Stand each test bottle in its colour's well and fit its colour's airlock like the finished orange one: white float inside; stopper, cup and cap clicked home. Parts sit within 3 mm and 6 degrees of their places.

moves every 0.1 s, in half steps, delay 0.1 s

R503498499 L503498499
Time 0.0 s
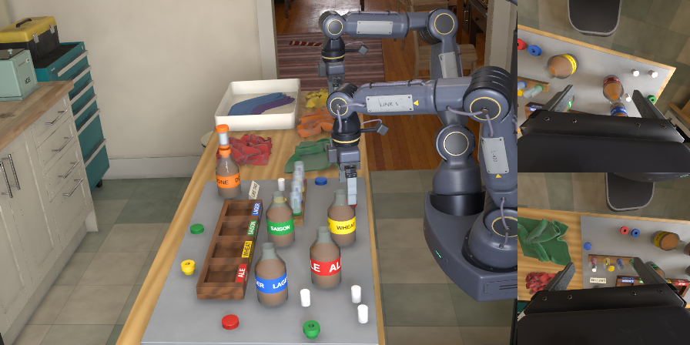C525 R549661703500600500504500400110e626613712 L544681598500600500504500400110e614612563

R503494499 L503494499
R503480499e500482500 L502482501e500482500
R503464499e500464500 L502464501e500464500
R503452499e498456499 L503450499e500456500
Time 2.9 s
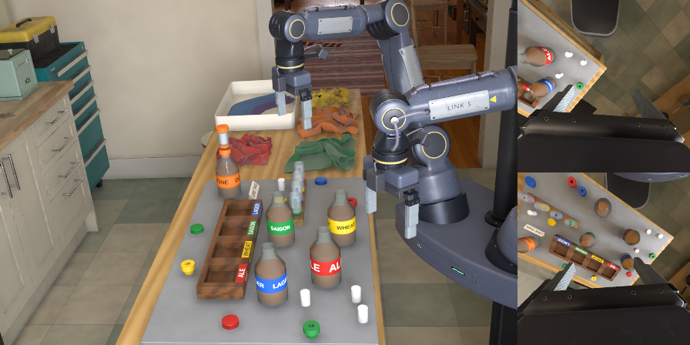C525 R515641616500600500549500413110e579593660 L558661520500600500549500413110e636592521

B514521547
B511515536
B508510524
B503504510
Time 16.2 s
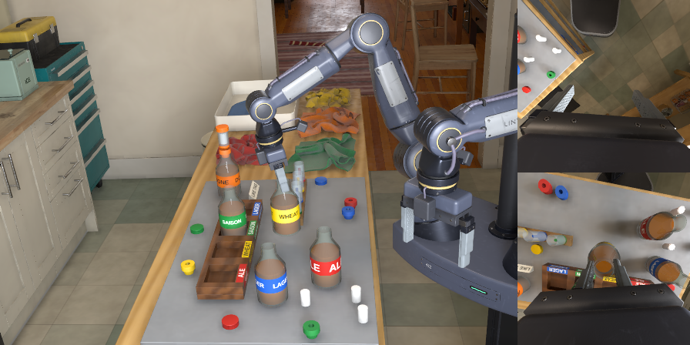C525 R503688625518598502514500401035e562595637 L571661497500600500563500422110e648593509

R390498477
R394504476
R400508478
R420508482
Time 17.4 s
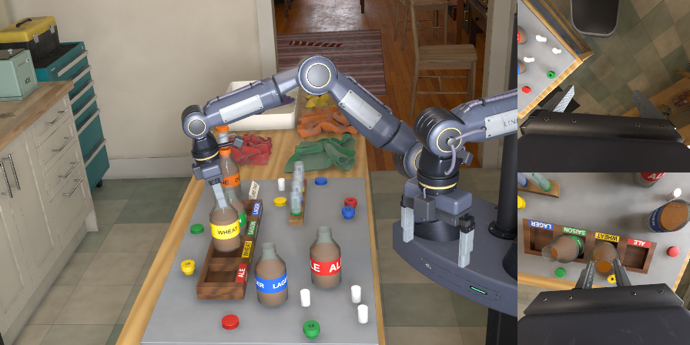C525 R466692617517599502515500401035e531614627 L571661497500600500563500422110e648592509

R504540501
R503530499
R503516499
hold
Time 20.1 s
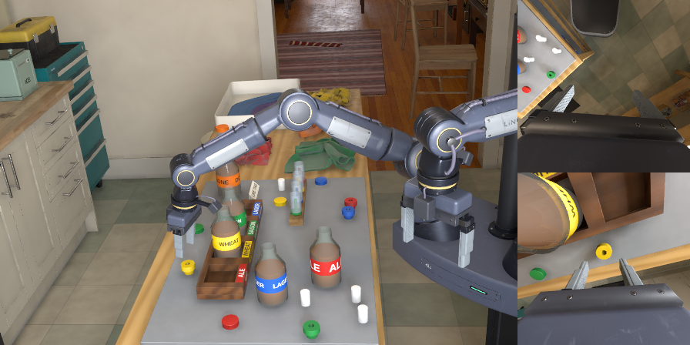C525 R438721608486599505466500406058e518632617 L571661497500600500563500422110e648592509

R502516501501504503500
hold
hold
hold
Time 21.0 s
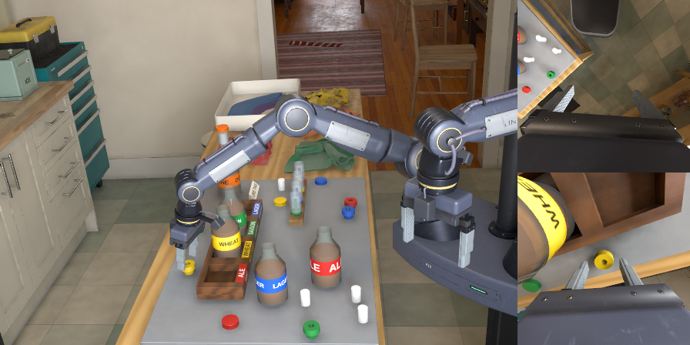C525 R438730608484598506463500407058e516635616 L571661497500600500563500422110e648592509

R502516501
hold
hold
R503496499500498500463
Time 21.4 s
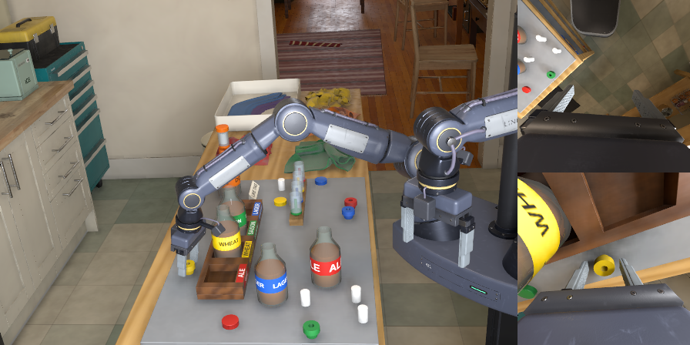C525 R438734608484598507463500407058e515637616 L571661497500600500563500422110e648592509

hold
hold
hold
hold
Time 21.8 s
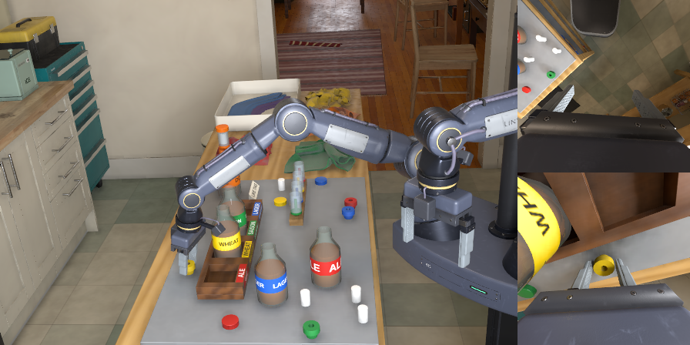C525 R438734608484599506464500407037e515637616 L571661497500600500563500422110e648592509

hold
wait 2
R504464499499498502500
R506430500499494502500
R508402501500490500500
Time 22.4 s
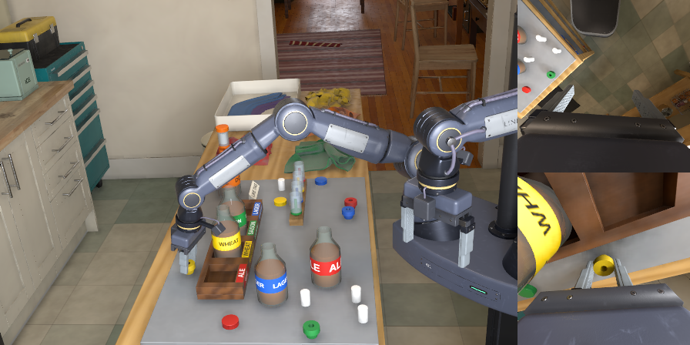C525 R438732608484598506464500407036e516636616 L571661497500600500563500422110e648592509

R513396504501488498500
R519386506500486500500
R529390507500486500500
R544396512500484500500
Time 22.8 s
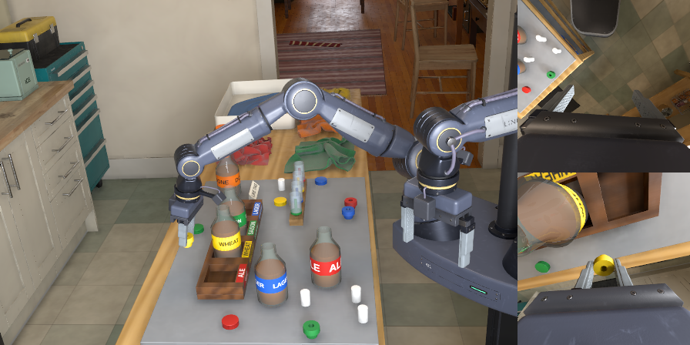C525 R440710609483598505472500404036e523624619 L571661497500600500563500422110e648592509

R559410519500484500500
R576432525500486500500
R587456529501488498500
R578480526501490498500
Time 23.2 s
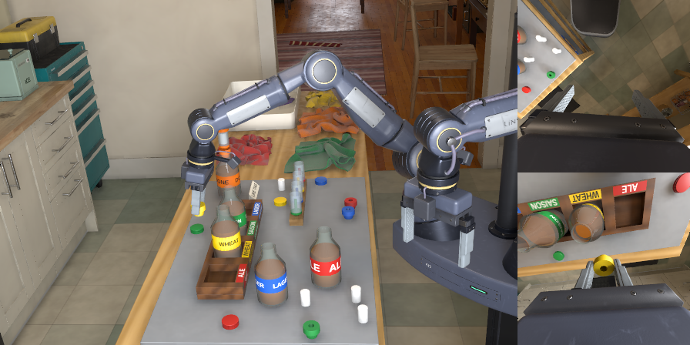C525 R452691613482598503483500401036e536609626 L571661497500600500563500422110e648592509

R559498519501494498500
R534506511
hold
R504498501
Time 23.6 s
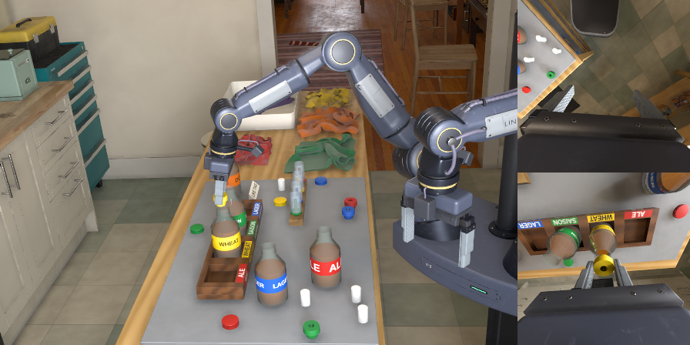C525 R465690617483598502488500401036e546602630 L571661497500600500563500422110e648592509

hold
hold
R502504501
R502510501
R504518501
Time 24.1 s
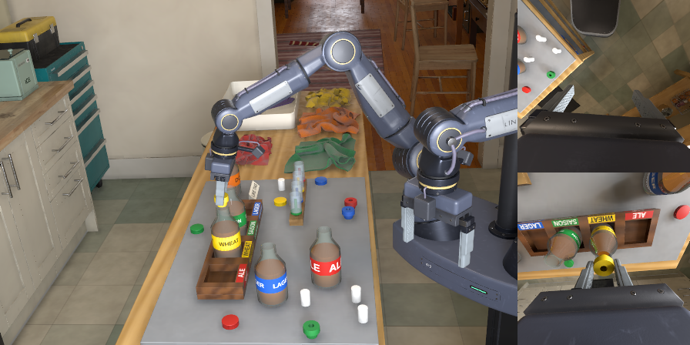C525 R465690617483599502488500401036e546602630 L571661497500600500563500422110e648592509

R504522501
R504524501
R504524501
R504526501
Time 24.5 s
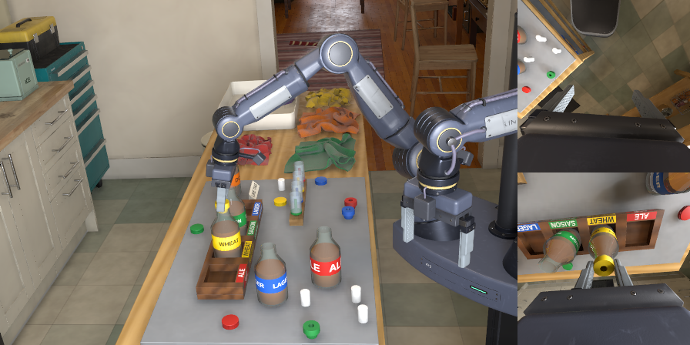C525 R465695617483598502488500401036e544603630 L571661497500600500563500422110e648592509

R506530502500498500500
R505532504
hold
hold
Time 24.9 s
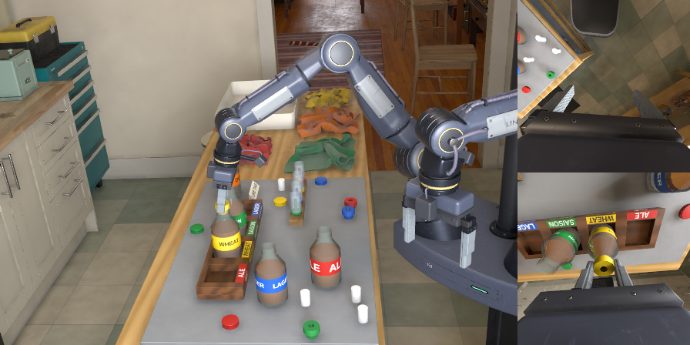C525 R465696617480598502489500401036e544603630 L571661496500600500563500422110e648592509

R506512502
R504498501
R504496501
hold
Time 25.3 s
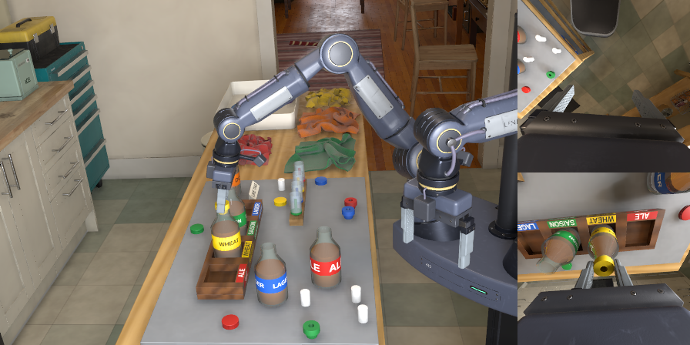C525 R465696617482598502489500401036e545603630 L571661496500600500563500422110e648592509

hold
hold
R504498501500502500522
hold
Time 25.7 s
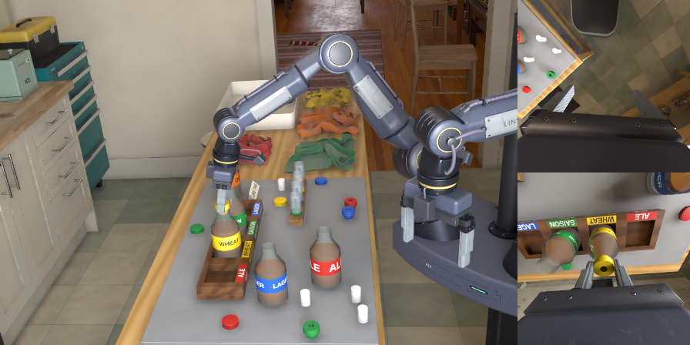C525 R465696617482598502489500401036e544603630 L571661497500600500563500422110e648592509

R504500501501500498500
hold
R503498499
hold
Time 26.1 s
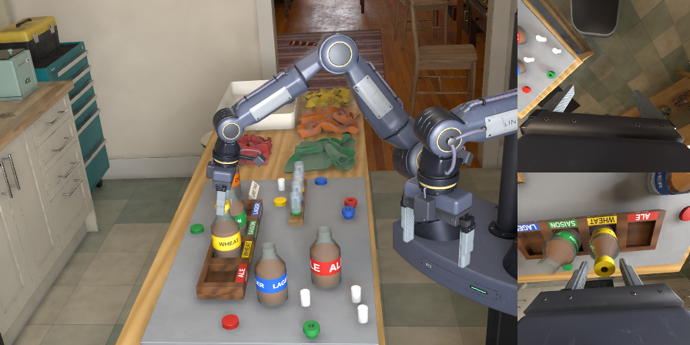C525 R465696618483598502489500401058e544603630 L571661497500600500563500422110e648592509

hold
hold
R512470496500498500500
R527444488499494497500
R557442473499486496500
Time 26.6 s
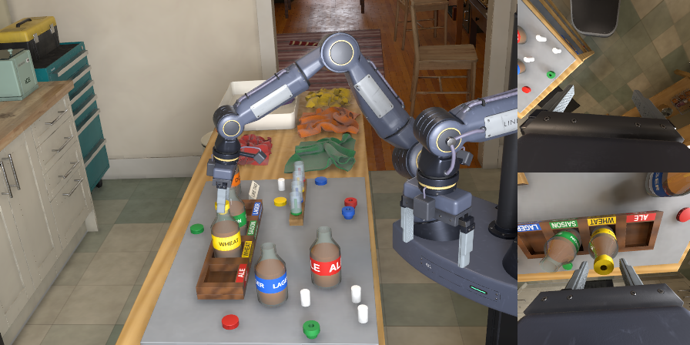C525 R466692617483599502490500401058e545602630 L571661497500600500563500422110e648592509

R585460460500478494500
R600476453500476494500
R604490452501476492500
R607500451501476490500
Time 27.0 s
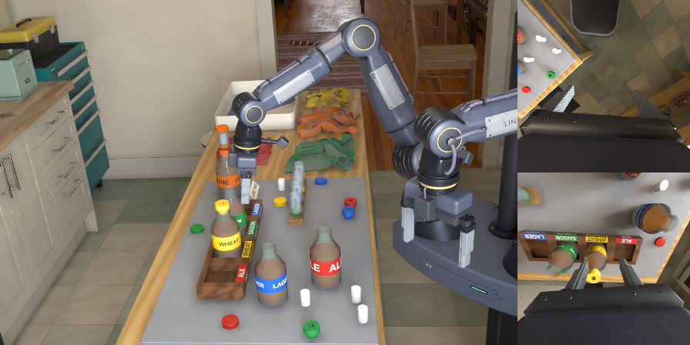C525 R484685608487599499505500400058e557596633 L571661497500600500563500422110e648592509

R605506450501476490500
R602510451501476492500
R602516451501474492500
R600524453501476492500
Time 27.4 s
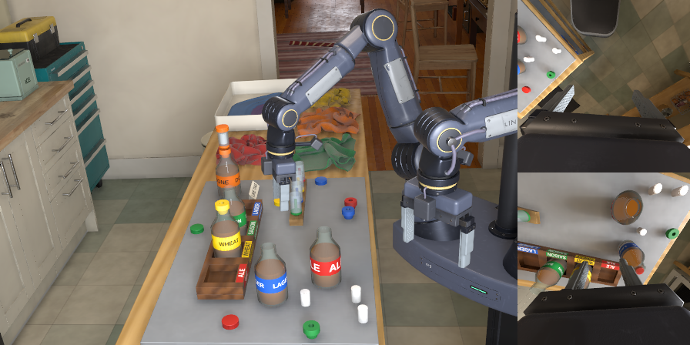C525 R505686598493600499523500403058e568593636 L571661497500600500563500422110e648592509

R599530455501476490500
R584532462502482492500
R567532469502486494500
R542522482
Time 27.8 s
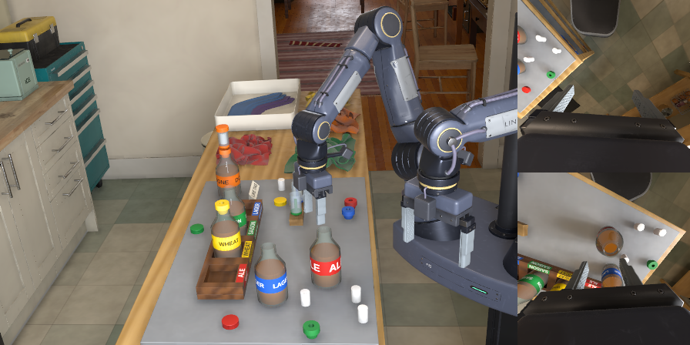C525 R525693589499600500538500408058e571592637 L571661496500600500563500422110e648592509

R517508493
R504500499
hold
hold
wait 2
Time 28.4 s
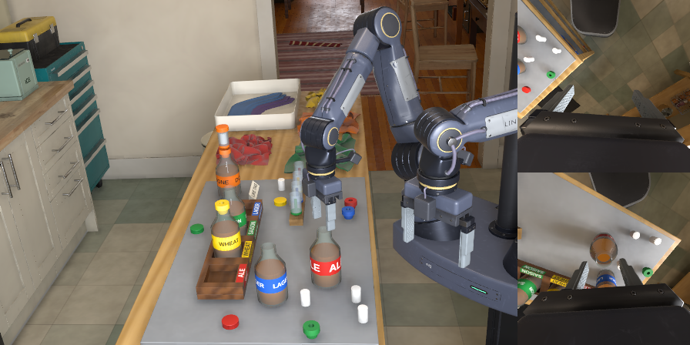C525 R528695587500600500540500408058e570592637 L571661496500600500563500422110e648592509

R501500503
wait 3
R502520501
R502542501
R502550501
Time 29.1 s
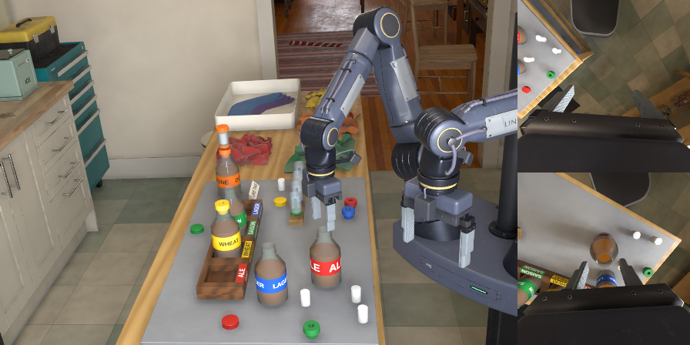C525 R528697587500600500540500408058e569592636 L571661497500600500563500422110e648592509

R500538500
R502520501
hold
hold
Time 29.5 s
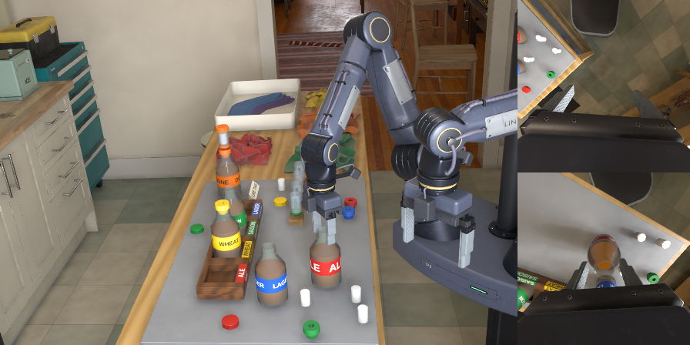C525 R528705587500600500540500408058e563593633 L571661496500600500563500422110e648592509

R502498501499500502464
hold
hold
hold
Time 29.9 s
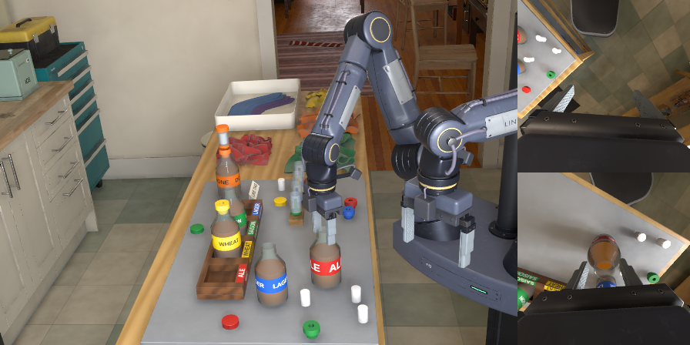C525 R528705587500600500540500408058e564593633 L571661497500600500563500422110e648592509

hold
hold
hold
hold
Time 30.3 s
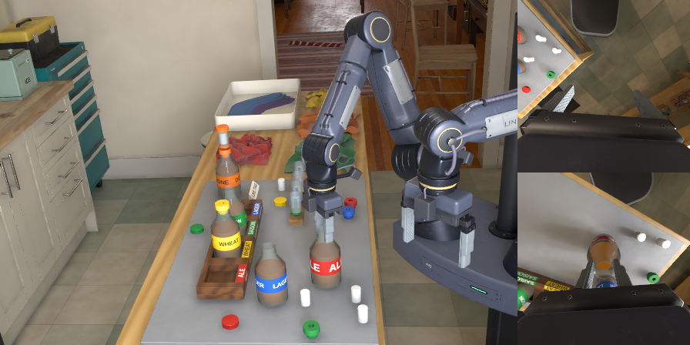C525 R528705587499600500540500408035e564593633 L571661496500600500563500422110e648592509

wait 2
R497470503
R490442505
R473418510
R461410517
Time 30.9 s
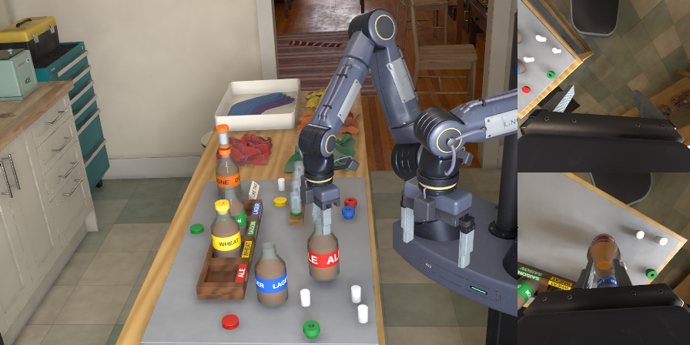C525 R526698588500600500540500408035e567593635 L571661497500600500563500422110e648592509

R443414521
R429424523
R423440523
R417450523
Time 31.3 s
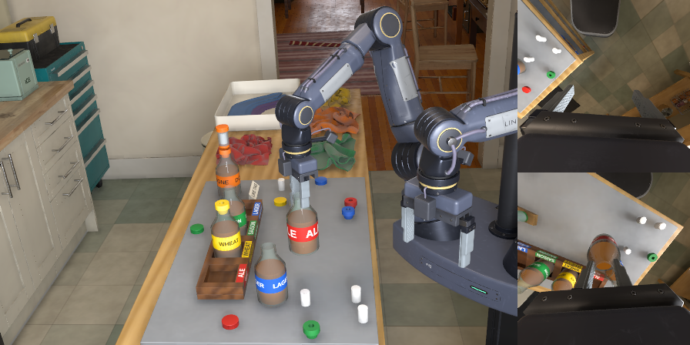C525 R513681593500600500540500408035e571592637 L571661497500600500563500422110e648592509

R410462519
R405474513
R401490506e427526472
R404504496
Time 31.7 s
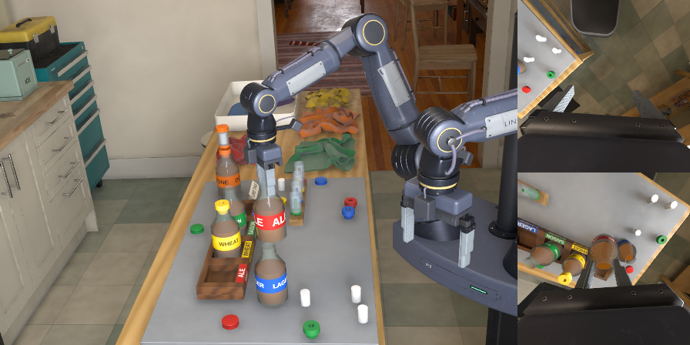C525 R493675596500600500540500408035e561594633 L571661497500600500563500422110e648592509

R411522490
R418538481
R424550475
R431554473
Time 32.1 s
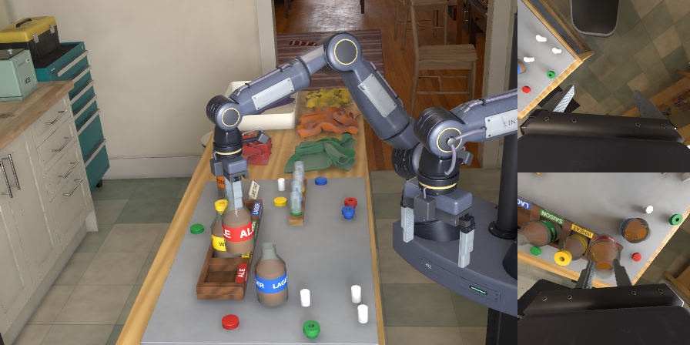C525 R473682593500600500540500408035e545602626 L571661497500600500563500422110e648592509

R447546483
R465530491
R484510497
R495500496
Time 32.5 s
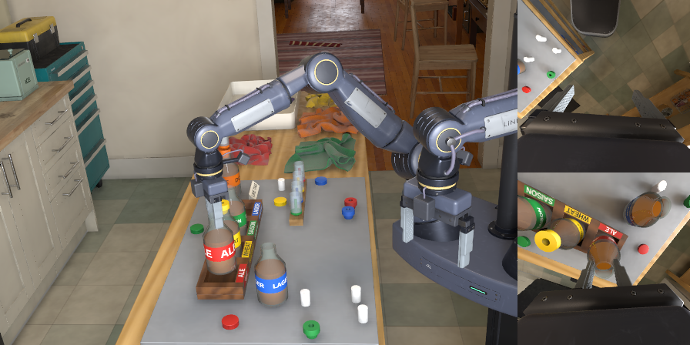C525 R462692590500600500540500408035e533611620 L571661497500600500563500422110e648592509

R501494498500500500500
hold
hold
hold
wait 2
